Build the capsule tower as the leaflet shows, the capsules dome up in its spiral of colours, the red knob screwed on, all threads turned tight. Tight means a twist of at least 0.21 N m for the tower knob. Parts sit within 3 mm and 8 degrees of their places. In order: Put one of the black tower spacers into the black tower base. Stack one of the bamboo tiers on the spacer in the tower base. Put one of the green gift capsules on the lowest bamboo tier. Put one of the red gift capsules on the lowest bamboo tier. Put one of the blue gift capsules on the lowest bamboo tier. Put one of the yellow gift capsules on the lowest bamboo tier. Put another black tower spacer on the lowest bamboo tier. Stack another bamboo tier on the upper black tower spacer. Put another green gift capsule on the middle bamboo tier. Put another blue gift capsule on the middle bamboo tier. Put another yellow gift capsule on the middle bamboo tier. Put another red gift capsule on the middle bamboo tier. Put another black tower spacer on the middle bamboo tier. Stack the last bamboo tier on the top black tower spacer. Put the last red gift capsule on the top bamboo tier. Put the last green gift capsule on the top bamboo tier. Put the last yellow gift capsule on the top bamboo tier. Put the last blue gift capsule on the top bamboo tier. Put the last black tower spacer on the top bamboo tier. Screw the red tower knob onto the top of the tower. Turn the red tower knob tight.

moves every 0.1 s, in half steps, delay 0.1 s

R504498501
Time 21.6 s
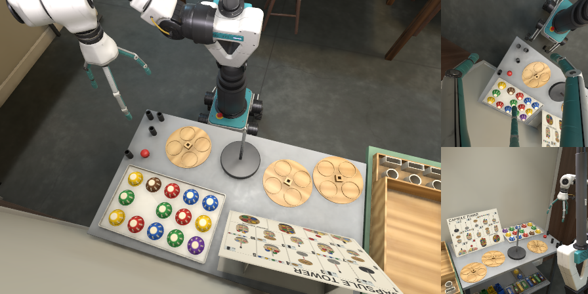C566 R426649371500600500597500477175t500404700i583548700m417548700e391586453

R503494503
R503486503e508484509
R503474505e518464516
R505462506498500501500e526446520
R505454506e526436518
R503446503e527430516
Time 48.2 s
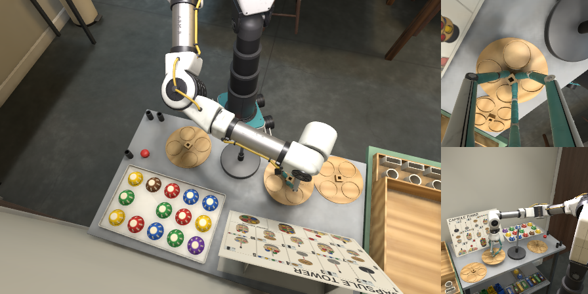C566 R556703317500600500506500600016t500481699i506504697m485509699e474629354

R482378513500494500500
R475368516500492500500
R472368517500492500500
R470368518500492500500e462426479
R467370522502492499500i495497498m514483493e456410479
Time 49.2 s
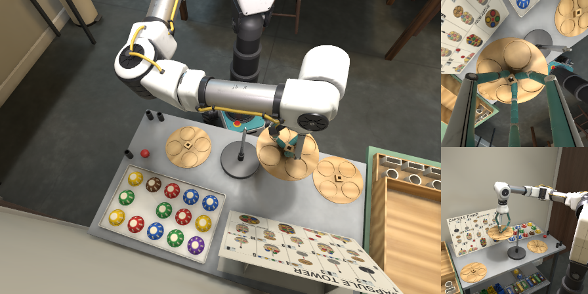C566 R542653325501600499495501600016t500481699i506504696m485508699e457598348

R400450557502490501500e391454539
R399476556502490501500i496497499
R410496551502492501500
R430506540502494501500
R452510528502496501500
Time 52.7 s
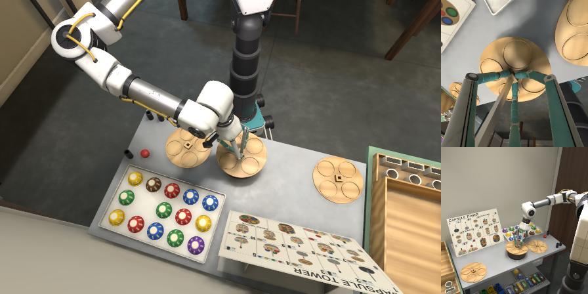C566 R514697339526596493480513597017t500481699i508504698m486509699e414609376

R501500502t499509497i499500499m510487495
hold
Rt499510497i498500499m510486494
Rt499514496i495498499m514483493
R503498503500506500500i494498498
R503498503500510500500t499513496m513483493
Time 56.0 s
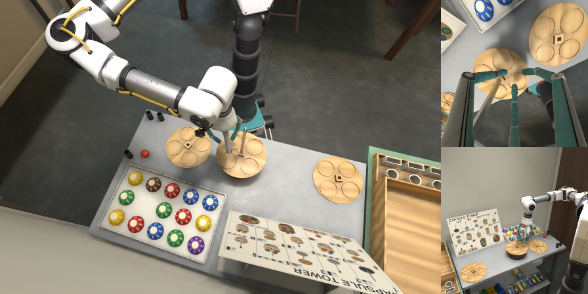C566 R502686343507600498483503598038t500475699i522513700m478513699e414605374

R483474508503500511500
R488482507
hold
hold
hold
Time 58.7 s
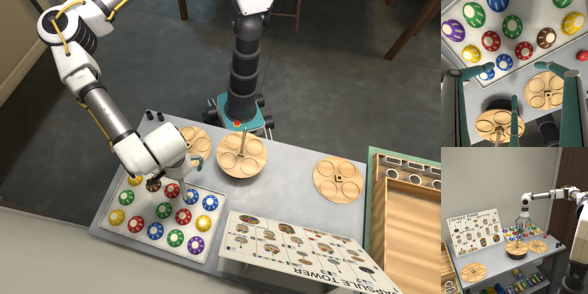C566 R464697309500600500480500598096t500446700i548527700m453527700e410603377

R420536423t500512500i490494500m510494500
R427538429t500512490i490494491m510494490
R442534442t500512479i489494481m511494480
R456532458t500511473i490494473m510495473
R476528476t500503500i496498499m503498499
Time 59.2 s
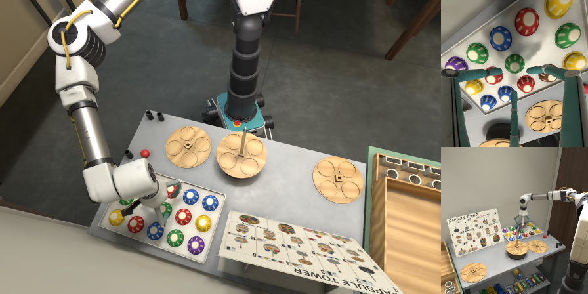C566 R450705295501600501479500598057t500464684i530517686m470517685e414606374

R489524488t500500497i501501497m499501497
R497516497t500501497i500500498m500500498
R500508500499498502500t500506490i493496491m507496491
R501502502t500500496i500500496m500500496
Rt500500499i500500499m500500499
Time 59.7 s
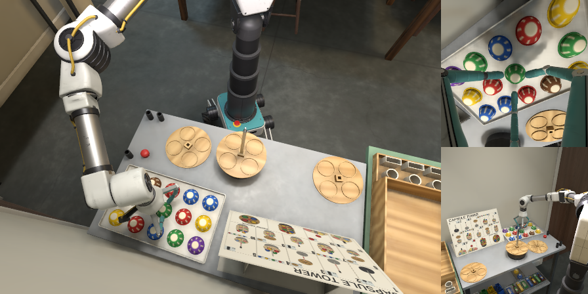C566 R447710292500600500479500598046t500470674i525515676m475514675e417609373

Rt500503498i497498498m503498498
Rt500500499i501500500m499500500
Rt500502499i498499499m502499499
Rt500504498i496498498m504498498
hold
Rt500502498i497498498m503498498
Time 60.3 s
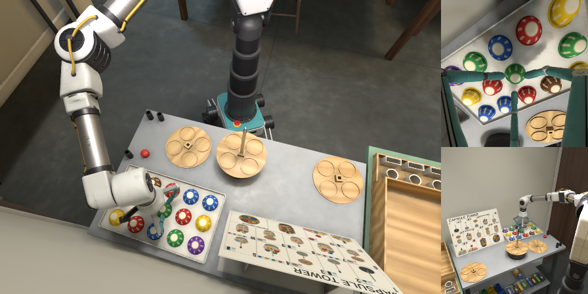C566 R447710292500600500478500598042t500472672i524514674m476514673e417609372

Rt500494500i506503498m494503499
hold
Rm495503499
Rt500499500
hold
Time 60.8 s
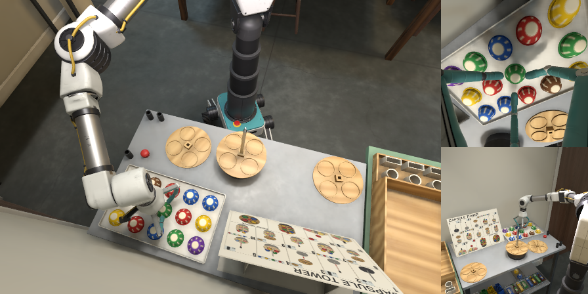C566 R447710292500600500478500598049t500469670i527515671m473515670e417609372

hold
R501512504
R500528506
R500544506
R500548506
R501542504
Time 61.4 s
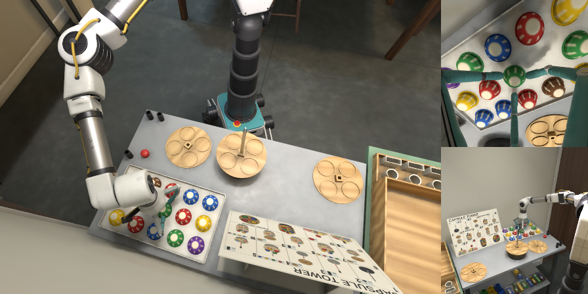C566 R447716293500600500478500598050t500469670i527515671m473515670e418612372

R501532502
R501520502
R501512502
R501508502
hold
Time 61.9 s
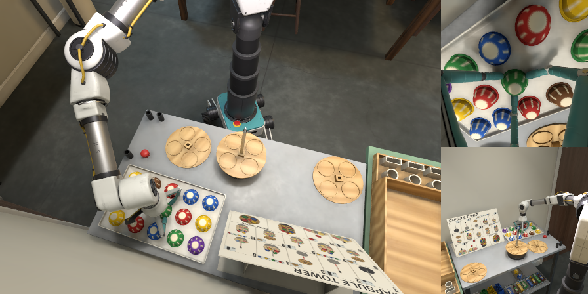C566 R447721293500600500479500598050t500469670i528516670m472516670e420614372

Ri499500500
Rt500502499i496498499m504498499
Rt500506497i492495497m508496497
Rt500508497i489494496m511494496
hold
R501500504
R501494504
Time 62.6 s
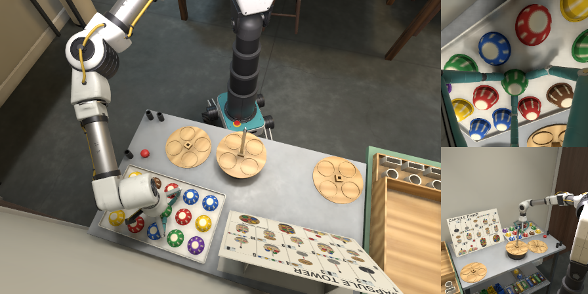C566 R447721293500600500478500598048t500471668i527516669m473516669e420614371

R501484504
R501472504
R503468503
hold
R501488502
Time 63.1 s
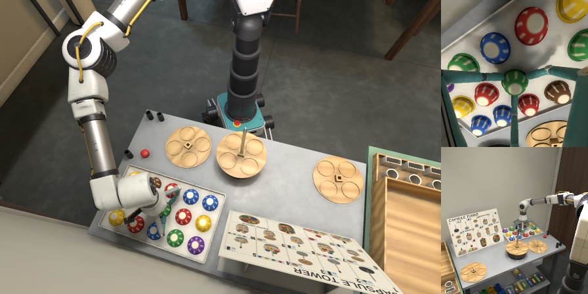C566 R447718293500600500478500598048t500471668i527516670m473516670e419612372

hold
hold
hold
R501476502
R503458503
R511446505
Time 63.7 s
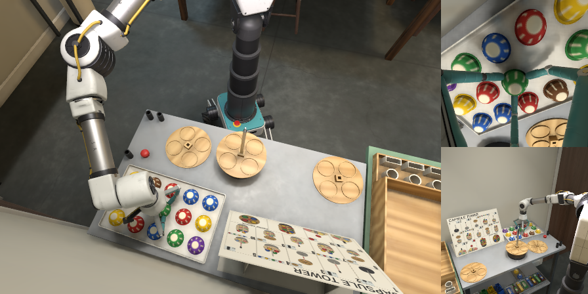C566 R447717293500600500478500598048t500471668i527516670m473516670e418612372

R526450512
R551458519e496480499
R575466528
R600472537
R614474543
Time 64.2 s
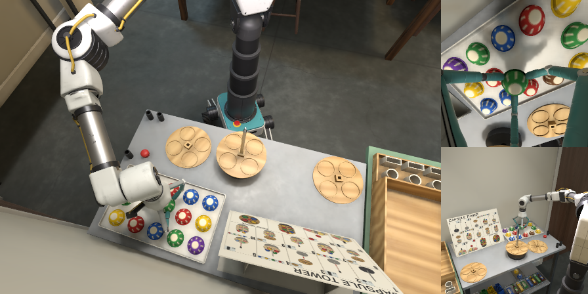C566 R456706296500600500478500598048t500471668i527516670m473516670e417607372

R622474546
R625476544
R624476546
R624478546500498500500t500505499i488495496m511494495
R622478546
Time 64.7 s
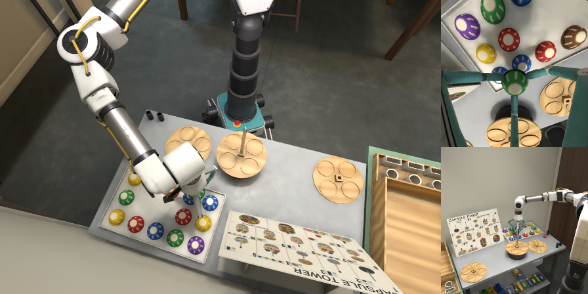C566 R480702304500600500478500598048t500471668i527516670m473516670e421608368

R622478546
R624478546
R622480546e558508465
R616482546e560504465
R606486545
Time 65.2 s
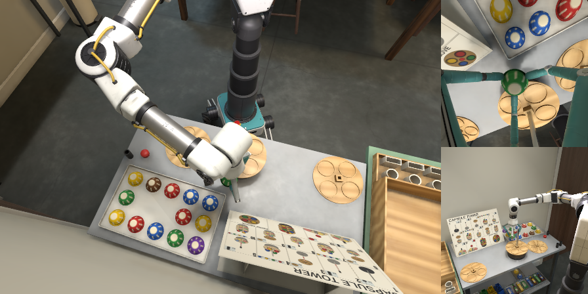C566 R509698315500600500478500597048t500470669i527515670m473515670e435610359

R584490541500498500500
R560498536
R533506530
R514510525
R501510517t500506498m512495495
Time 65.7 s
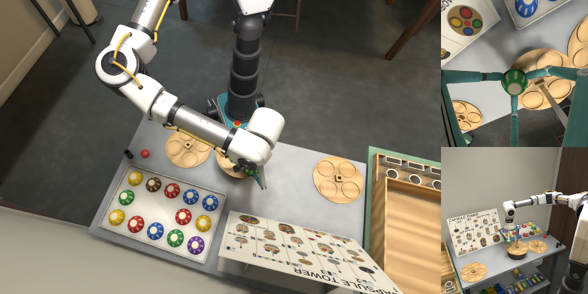C566 R524697323500600500477500597048t500470669i527515670m473515670e443612356

R497506510
hold
hold
hold
R497508510
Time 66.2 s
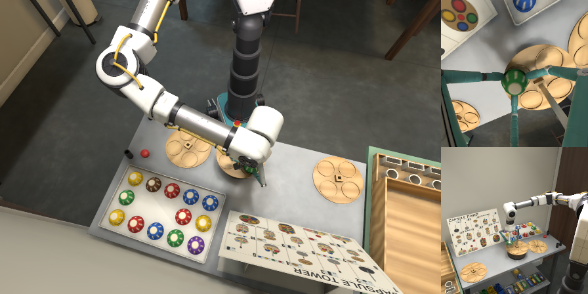C566 R524699324500600500477500597048t500471669i527516670m473516670e442612356

R494520515
R494526515
R497522510
R501514504
R501506502
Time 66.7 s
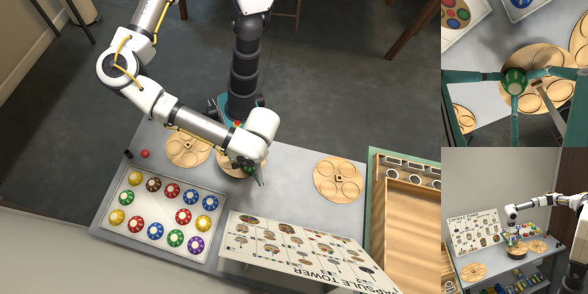C566 R523703326500600500477500597048t500471669i527516670m473516670e441614357

hold
Ri488496495m512495495
hold
Rt500504499i491497497m509496497
Rt500501500i497499499m503499499
R501494502t500499502i500500502m500500502
R502476501t500499503i501500503m499500503
R502456499m499500503
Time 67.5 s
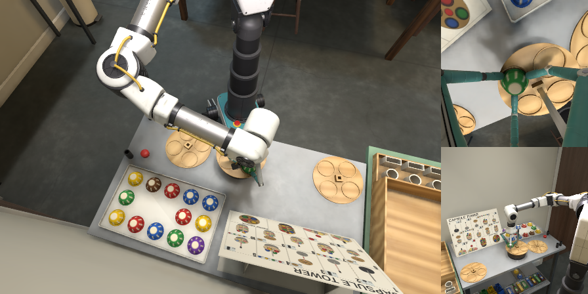C566 R523703326500600500477500597050t500470670i528516671m473516671e441614357

R501446498
R497450497t500499501
R486462490
R473470478t500499500i499500500m501500500
R446482462t500500497i499500497m501500497
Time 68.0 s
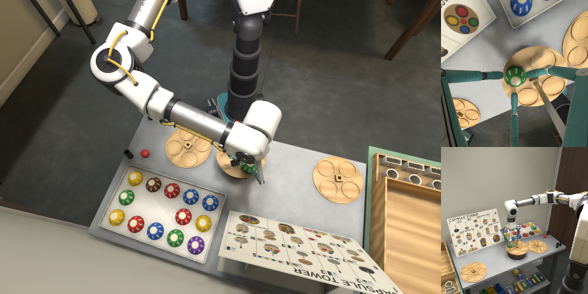C566 R521694324500600500477500597051t500468673i528516673m472516673e440610357

R422490446500502500500
R400502436
R391512431
R387520430500502500500
R385524429
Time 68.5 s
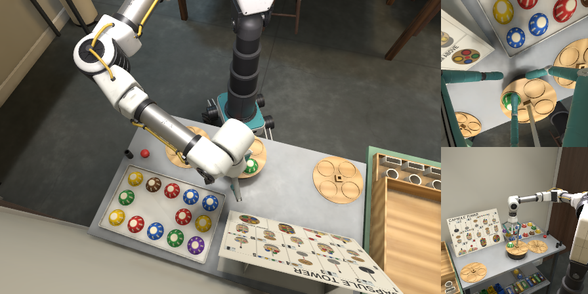C566 R500695310500600500478500598050t500469670i527516670m473516670e429608362

R385528429
R387530430
R389532431
R394534434
R408534442
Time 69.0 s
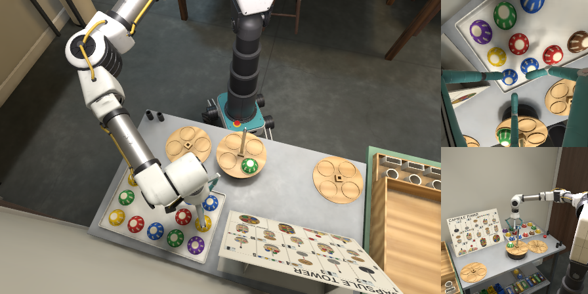C566 R477701295500600501478499598050t500469670i527516670m473516670e425608365

R428532454
R456530473
R477528487
R493520496
R498510499
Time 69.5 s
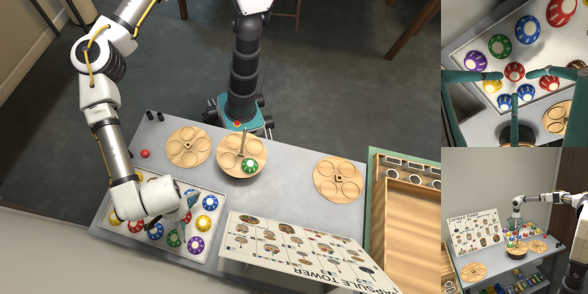C566 R465709287500600500478500598050t500469670i527516670m473516670e427611365

hold
hold
hold
R501512504500502500500
R499528504
R499544504
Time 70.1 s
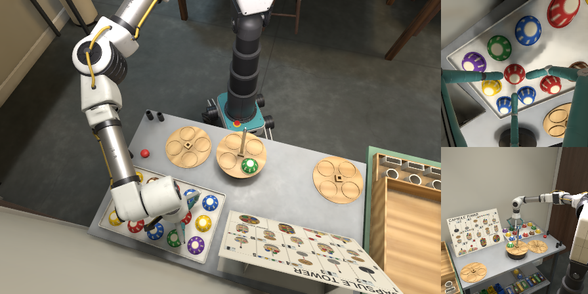C566 R464711287500600500479500598050t500469670i527516670m473516670e427612365

R501548502
R503542503
R501532502
R501520502
R501512502
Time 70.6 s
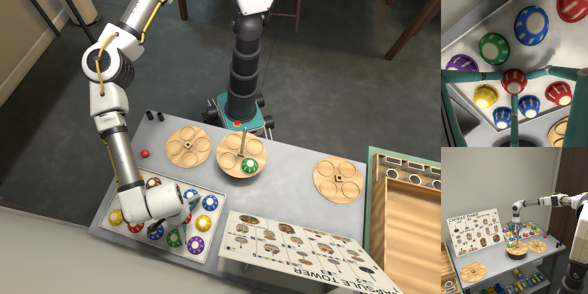C566 R464721287500600500479500598050t500469670i527516670m473516670e431617364

R501506502
Rt500500501
Ri499499501
Rt500501500i498498500m502498500
Rt500504498i494496498m506496498
Rt500507496i491494496m509494496
Rt500508497i489494496m510494496
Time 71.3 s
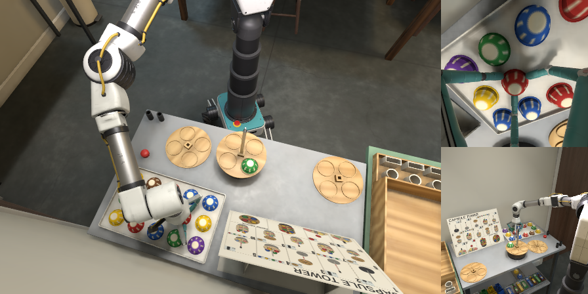C566 R464721287500600500479500598049t500470669i527516669m473516670e431617364

hold
R501496502
R501490504
R501478504
R501468504
R501470502
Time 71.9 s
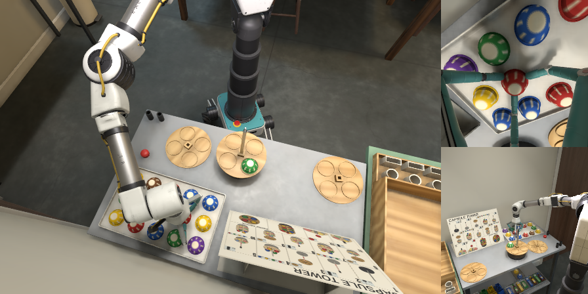C566 R464721287500600500479500598048t500471668i527516669m473516669e430617364

hold
hold
hold
R501476502e497486497
R503456505
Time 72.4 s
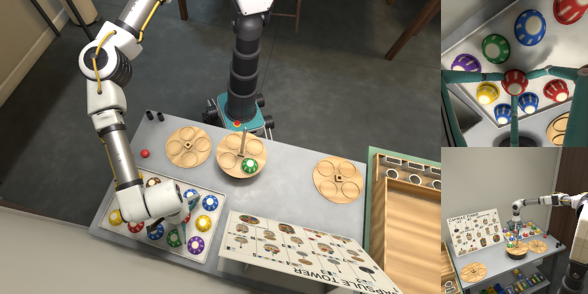C566 R464717287500600500479500598048t500471668i527516669m473516669e429615365

R511446512500502500500
R524448524500504500500
R548456543500508500500
R568458559500510500500t500506498i489495495m511495496
R590464570500510500500
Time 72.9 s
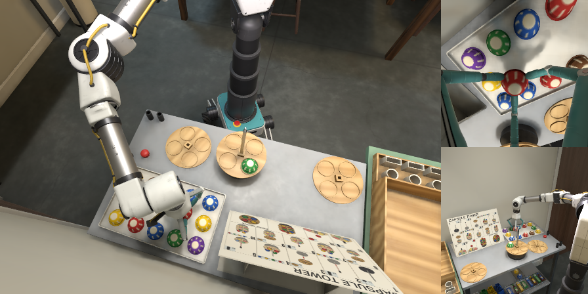C566 R469707291500600500482500598048t500471668i527516669m473516669e424609366

R602464571502512501500
R614468566502510501500
R620468560502508501500
R623470550500506500500
R625472542
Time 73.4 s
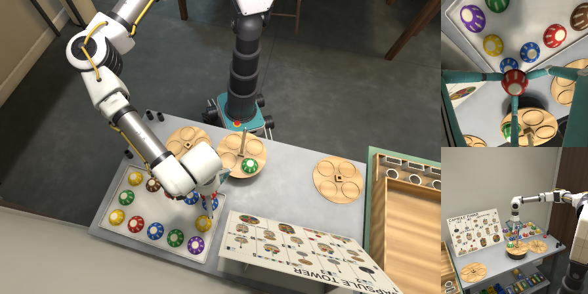C566 R490701304500600500489500599048t500471668i527516669m473516669e426609364

R627472535
R628472533502500501500
R628472533502498501500
R626474538502496501500e581502463
R624476546500494500500e578500468
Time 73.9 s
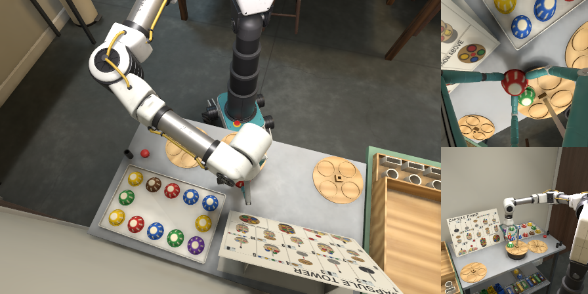C566 R517695312500600500491500600048t500471668i527516669m473516669e441610356

R619480557500492500500e572500473
R605486576499490498500
R586492591501486498500
R549500606500480500500i488496495
R512508610500474500500
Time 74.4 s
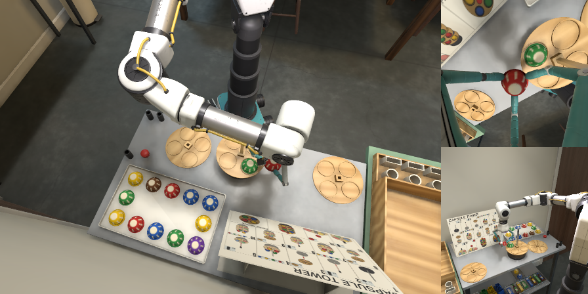C566 R542692325500600500484500599048t500471668i527516669m473516669e457611350

R472514598500466500500
R449516577501462498500
R439518551502464501500
R445518532502472501500
R458518515502482501500t500505499i488495495m512495495
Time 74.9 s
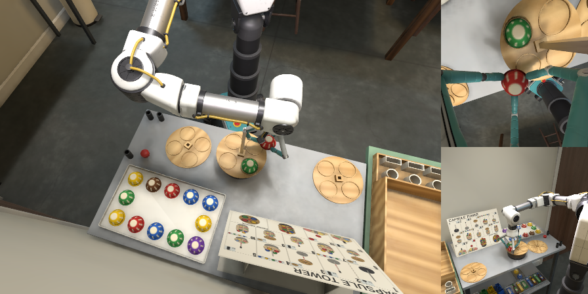C566 R537695344500600499461501592048t500471668i527516669m473516670e449613353

R470516504502490501500
R482512499
hold
R500502500
hold
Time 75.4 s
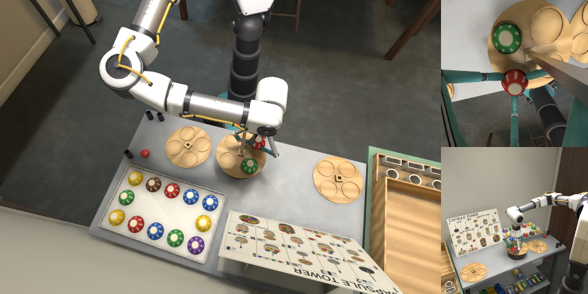C566 R530699345500600500453500588048t500471669i527516669m473516670e443613356

R501498502
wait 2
R501498502
R499500502498498499500
R494510498
R488520497
R489526495498498501500
